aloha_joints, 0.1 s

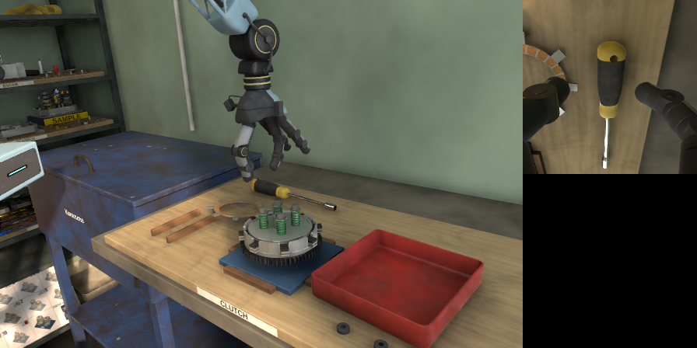R joints -13 37 18 102 -16 44 -11, 659 298 88, 0 -1 -100, 63 78 0, 64, tips 0 -52 176, 30 125 157, 0 35 178, -30 125 157. Torso joints 498. Camera 723 -590 371, -7 94 -32, 100 5 -7
[-0.228, 0.648, 0.315, 1.777, -0.282, 0.762, -0.197, 0.42, 0.000, -0.052, 0.176, 0.030, 0.125, 0.157, 0.000, 0.035, 0.178, -0.030, 0.125, 0.157, 0.498]

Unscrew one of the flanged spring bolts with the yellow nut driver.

[-0.228, 0.649, 0.315, 1.777, -0.282, 0.762, -0.197, 0.34, 0.000, -0.041, 0.176, 0.030, 0.124, 0.158, 0.000, 0.033, 0.178, -0.030, 0.124, 0.158, 0.498]
